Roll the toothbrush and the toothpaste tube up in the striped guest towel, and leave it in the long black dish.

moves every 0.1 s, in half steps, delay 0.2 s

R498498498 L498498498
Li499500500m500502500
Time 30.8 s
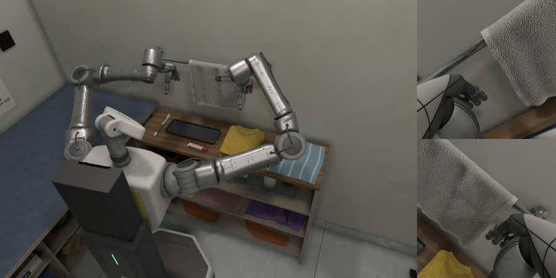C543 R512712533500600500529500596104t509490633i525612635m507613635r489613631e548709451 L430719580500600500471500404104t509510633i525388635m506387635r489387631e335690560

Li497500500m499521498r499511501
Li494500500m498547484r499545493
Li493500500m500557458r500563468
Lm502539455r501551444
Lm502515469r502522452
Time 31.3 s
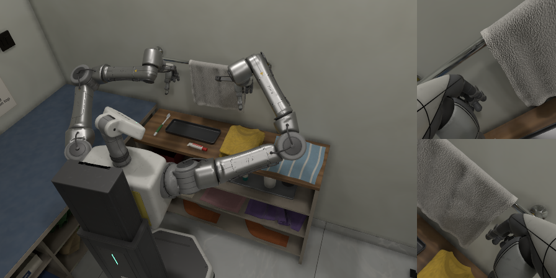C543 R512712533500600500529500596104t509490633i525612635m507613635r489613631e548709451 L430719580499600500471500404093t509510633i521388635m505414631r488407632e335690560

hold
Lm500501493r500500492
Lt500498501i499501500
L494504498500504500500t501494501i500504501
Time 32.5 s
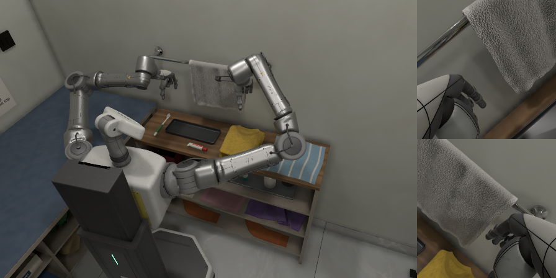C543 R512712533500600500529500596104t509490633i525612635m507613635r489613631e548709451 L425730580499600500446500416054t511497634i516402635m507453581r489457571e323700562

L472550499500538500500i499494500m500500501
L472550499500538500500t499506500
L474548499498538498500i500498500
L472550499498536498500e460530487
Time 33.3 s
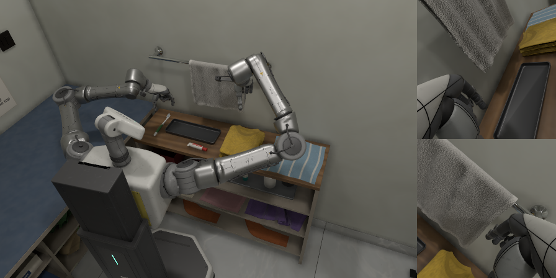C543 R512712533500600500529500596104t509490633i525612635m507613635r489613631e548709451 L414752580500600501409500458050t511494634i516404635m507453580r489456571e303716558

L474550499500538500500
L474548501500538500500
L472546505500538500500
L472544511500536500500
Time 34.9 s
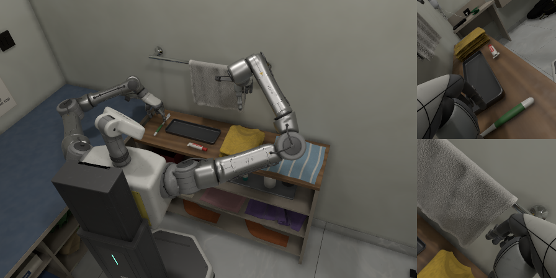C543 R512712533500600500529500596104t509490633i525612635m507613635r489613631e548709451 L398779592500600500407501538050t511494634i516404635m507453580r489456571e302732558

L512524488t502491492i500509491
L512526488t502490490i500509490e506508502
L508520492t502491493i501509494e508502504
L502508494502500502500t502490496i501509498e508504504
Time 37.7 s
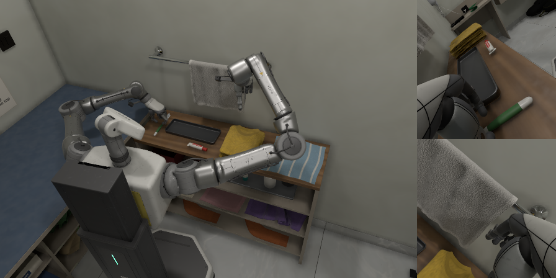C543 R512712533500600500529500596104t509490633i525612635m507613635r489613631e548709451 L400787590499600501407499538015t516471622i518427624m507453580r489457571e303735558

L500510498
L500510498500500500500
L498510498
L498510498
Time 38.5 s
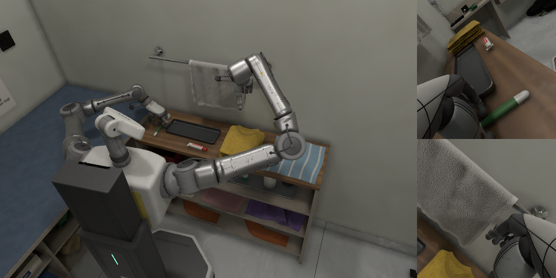C543 R512712533500600500529500596104t509490633i525612635m507613635r489613631e548709451 L400791590500600500407500538015t516471622i518428623m507453580r489457571e303738558

L498498498500500500500
Li499498502
hold
hold
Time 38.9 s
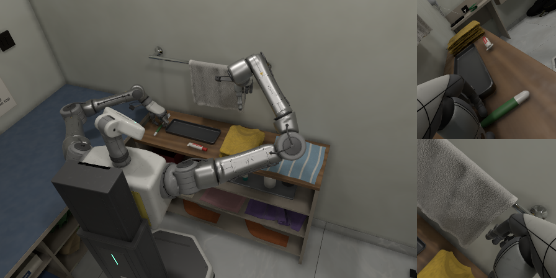C543 R512712533500600500529500596104t509490633i525612635m507613635r489613631e548709451 L401792590500600500407500538015t516472622i518428623m507453580r489457571e303739558

L498500500
hold
Lt500497500i500503500
Lt501495500i501505500
hold
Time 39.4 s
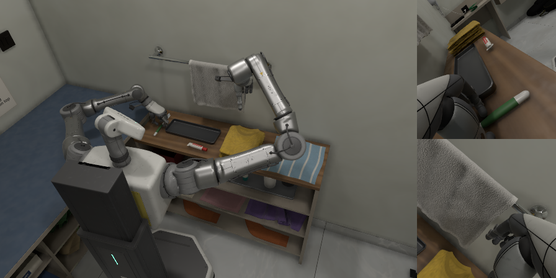C543 R512712533500600500529500596104t509490633i525612635m507613635r489613631e548709451 L401791590500600500407500538015t516472622i518428624m507453580r489457571e303739558

Lt501496500i501505500
Lt501496500i500504500
Lt501496500i500504500
Lt501496500i500504500
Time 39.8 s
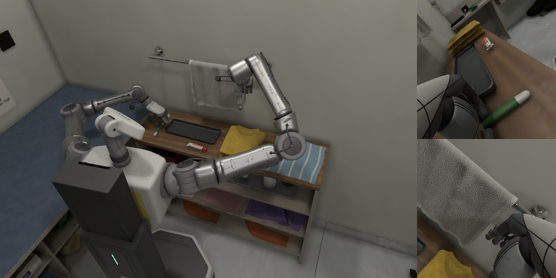C543 R512712533500600500529500596104t509490633i525612635m507613635r489613631e548709451 L401791590500600500407500538007t517466622i519433623m507453580r489457571e303739558

Lt500496500i500504500
Lt501496500i501504500
Lt500499500i500501500
Lt500497498i500503498m500500498r500499498
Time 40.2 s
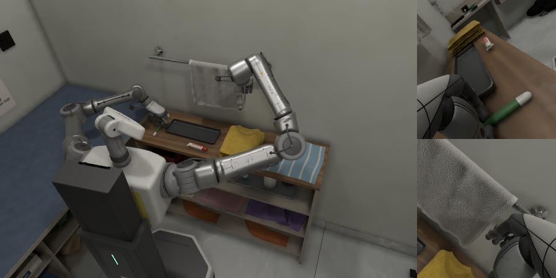C543 R512712533500600500529500596104t509490633i525612635m507613635r489613631e548709451 L401791590500600500407500538000t518462622i519437624m507453580r489457571e303738558

Lt500495498i500505498m500500496r500500497
L498496498t500495498r500500497
L498488498t500495499i501505498m500500497r500500497
L498476498t500495499m500500497r500500497
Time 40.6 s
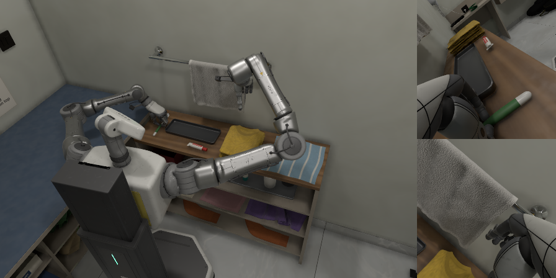C543 R512712533500600500529500596104t509490633i525612635m507613635r489613631e548709451 L401792590500600500407500538000t518461622i519438623m507453577r489457569e303739558

L498462498m500500497r500500497
L498448494t500494498m500500497r500499497
L493434484t500494498m500500497r500499497
L487428474498500500500
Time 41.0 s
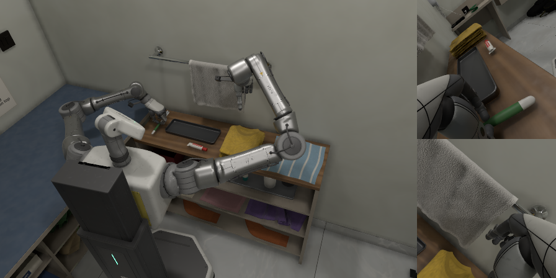C543 R512712533500600500529500596104t509490633i525612635m507613635r489613631e548709451 L400786590500600500407500538000t518461622i519439623m507453573r489457565e303736558

L485428468t500495498i500504499m500500497r500499497
L487434470t500496499i500504499e486462494
L489452478t500498500m500499498r500499498
L494470486t499503502i499498502m500500508r500501507
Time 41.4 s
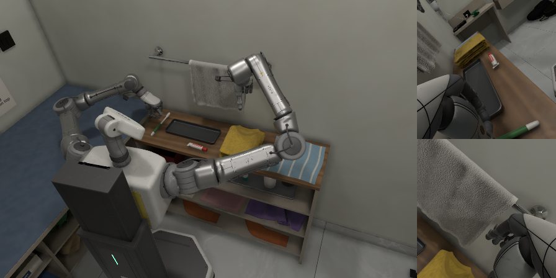C543 R512712533500600500529500596104t509490633i525612635m507613635r489613631e548709451 L398769584500600500407500538000t519456621i520442622m507453569r489455561e298727556

Lt500499501i500501502m500500511r500502511
L498496498t500497501i500503501
Lt500499500i500501500
Lt500496499i500503498m499500500r500500499
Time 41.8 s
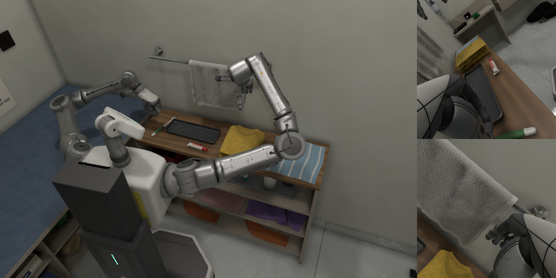C543 R512712533500600500529500596104t509490633i525612635m507613635r489613631e548709451 L397766582500600500407500538000t518456622i519442624m507453578r489457569e297725556

Li501504498m500500497r500500497
Lt501495498i501505498
Lt500497499i500503499m500500497r500500497
Li500503499m500500497r500499498
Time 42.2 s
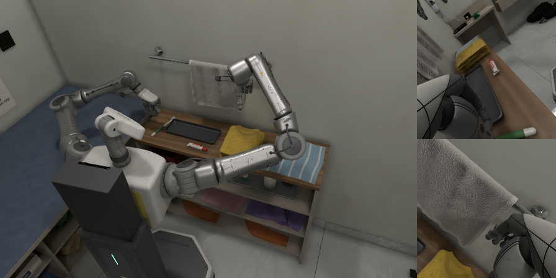C543 R512712533500600500529500596104t509490633i525612635m507613635r489613631e548709451 L397766582500600500407500538000t519455622i520443624m507453577r489457569e297725556

Lr500499498
L500504500500502500500t500500501i500500501
L500512506500508500500t497515508i498485508m500500502r500500501
L500522512500512500500t493536511i496466511m500501504r500501504
L501526516502514500500t493539509i497461508m499500506r500501505
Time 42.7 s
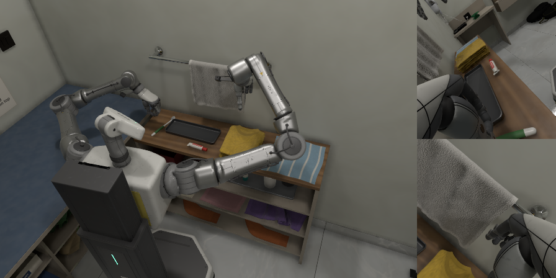C543 R512712533500600500529500596104t509490633i525612635m507613635r489613631e548709451 L397766582500600500408500538000t519455623i519442624m507453574r489456566e298725556

L501528518502516500500t495529502i499473502
L503528518500518500500t498515499i501486500
L503528518500516500500t499506499
L501528518500516500500i500498500
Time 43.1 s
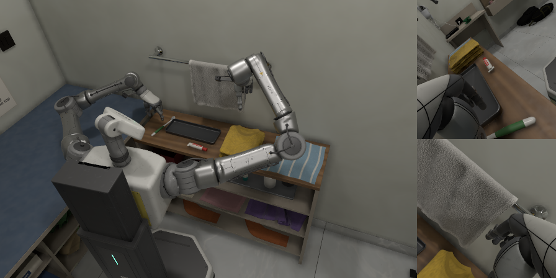C543 R512712533500600500529500596104t509490633i525612635m507613635r489613631e548709451 L398772586500600500412500548052t511495634i516402636m506453580r489457571e302729558

L501528516502516500500t500501500
L500524514502514500500
L500518510500510500500
L500508504500506500500
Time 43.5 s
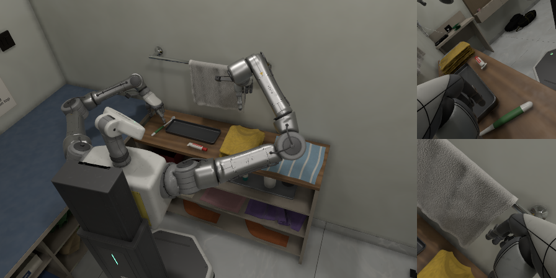C543 R512712533500600500529500596104t509490633i525612635m507613635r489613631e548709451 L398778590500600500419501558060t510501634i516396635m506453581r489457571e307733560

hold
hold
L498500498
L498504498
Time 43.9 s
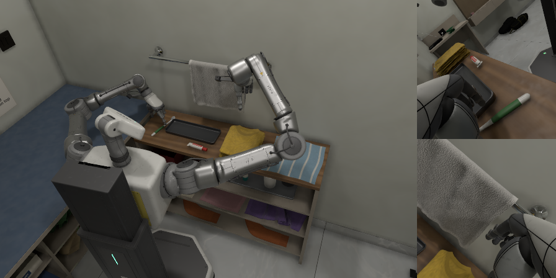C543 R512712533500600500529500596104t509490633i525612635m507613635r489613631e548709451 L398781591500600500422501563061t510501634i516396635m506453581r489457571e310735561

L496508498
L496510498
L496510498
L498510498
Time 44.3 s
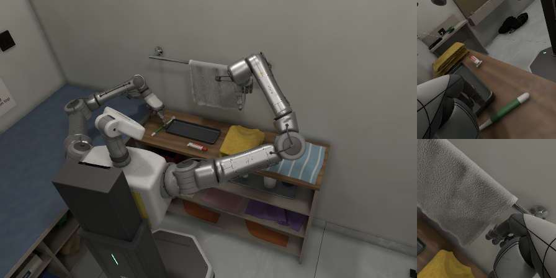C543 R512712533500600500529500596104t509490633i525612635m507613635r489613631e548709451 L398782591500600500422500563061t510501634i516396635m506453581r489457571e309735561

L496510500
L496510500502498502500
L496510498
L496510498500500500500
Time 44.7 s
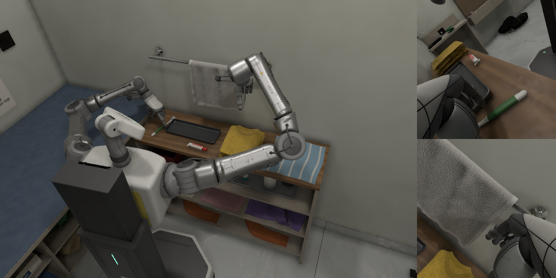C543 R512712533500600500529500596104t509490633i525612635m507613635r489613631e548709451 L398785592500600500422500562061t510501634i516396635m506453581r489457571e309737560

L496510498
L498510498e504500502
L498510498
L496508498
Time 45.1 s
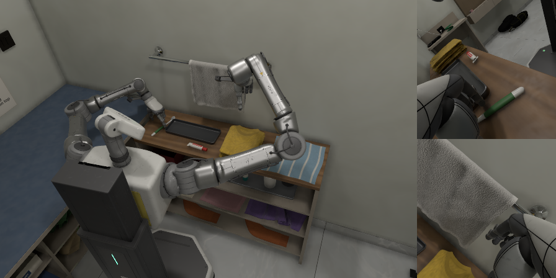C543 R512712533500600500529500596104t509490633i525612635m507613635r489613631e548709451 L397787591500600500422500562061t510501634i516396635m506453581r489457571e309738560

L496510498
L496510498
L498498498
hold
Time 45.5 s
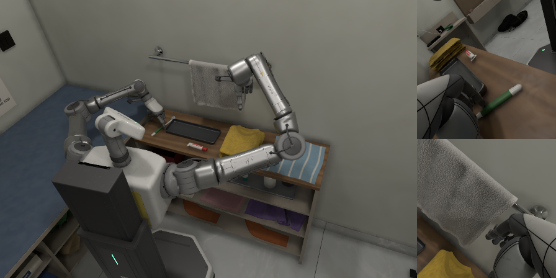C543 R512712533500600500529500596104t509490633i525612635m507613635r489613631e548709451 L397789591500600500422500562061t510501634i516396635m506453581r489457571e308738560

hold
L500498498
hold
hold
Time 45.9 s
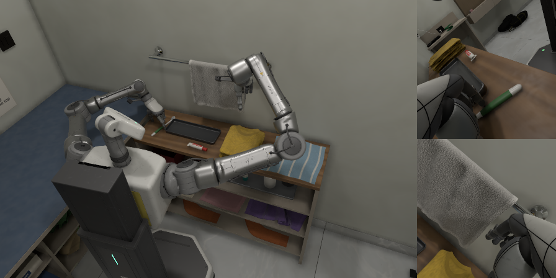C543 R512712533500600500529500596104t509490633i525612635m507613635r489613631e548709452 L397789591500600500422500562061t510501634i516396635m506453581r489457571e308738560

L498500498
L498504498
L498508498
L496512498i501501500
L498498500
hold
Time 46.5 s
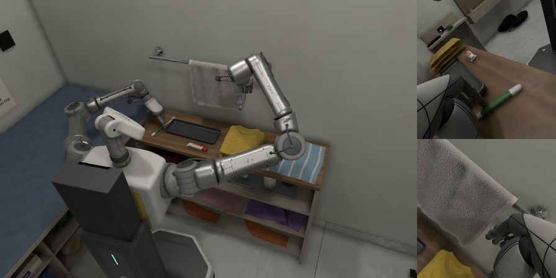C543 R512712533500600500529500596104t509490633i525612635m507613635r489613631e548709451 L397789591500600500422500562061t510502634i516396635m506453581r489457571e308738560

hold
hold
hold
hold
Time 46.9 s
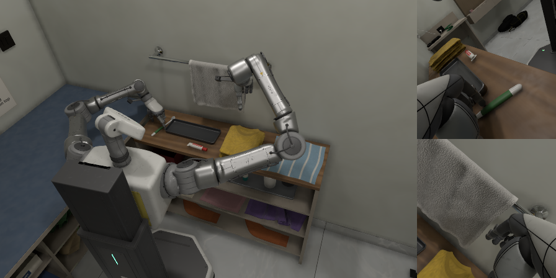C543 R512712533500600500529500596104t509490633i525612635m507613635r489613631e548709452 L397789592500600500422500562061t510501634i517396635m506453581r489457571e309738560

L498500498t501496500i500504500
Lt501493500i499508500
L496500500t502490498i500511498
L496502502t502489495i500512495
L496504502t502489492i500511492
L496504500t502490491i500510491
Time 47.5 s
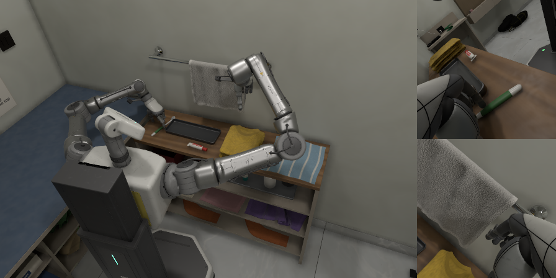C543 R512712533500600500529500596104t509490633i525612635m507613635r489613631e548709451 L397789591500600500422500562051t511495633i516403635m506453581r489457571e308738560

L498502498t502490494i500509494
L498502498t502491497i501509497
L498504498t501493499i500503499
L498504498i501503500
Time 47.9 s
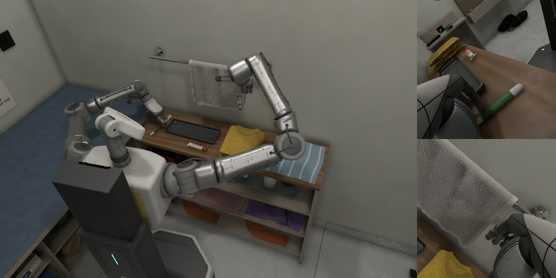C543 R512712533500600500529500596104t509490633i525612635m507613635r489613631e548709451 L396790592500600500422500562029t514481623i516418624m506453581r489457571e308739560

L500504498t500497500i500504500
L500504500t499504502i501506499m500500499
Lt500490497i502516495m501500497r500499497
L498502498t500498499i500501500m501500500r501500500
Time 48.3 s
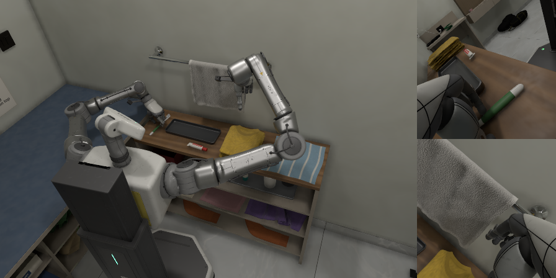C543 R512712533500600500529500596104t509490633i525612635m507613635r489613631e548709451 L396791592500600500422500562019t516474623i517425624m506453581r489457571e308740560

Lm500500501r500500501
Li499493502
Li499495502
hold
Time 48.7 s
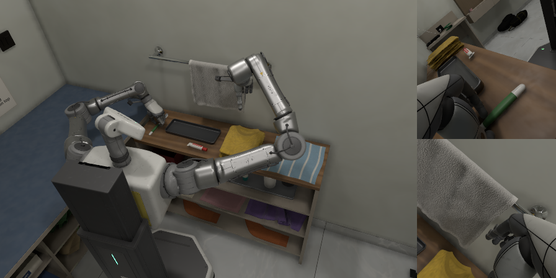C543 R512712533500600500529500596104t509490633i525612635m507613635r489613631e548709451 L396792592500600500422500562013t516471621i518430622m507453580r489457571e308740560

Li499496501
Li499496501
hold
hold
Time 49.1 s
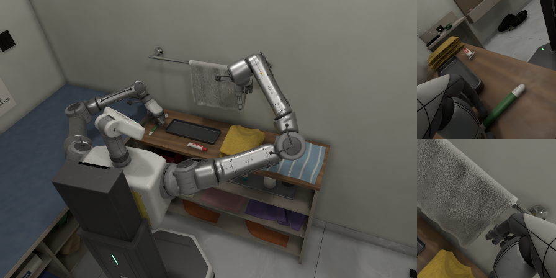C543 R512712533500600500529500596104t509490633i525612635m507613635r489613631e548709451 L396792592500600500422500562016t516472622i518428623m507453580r489456571e308740560

Lt500499500i500499501
Lt500496500i500504501
hold
Lt501496500i501504500
Lt501496500i501505500
Lt501496500i501505500
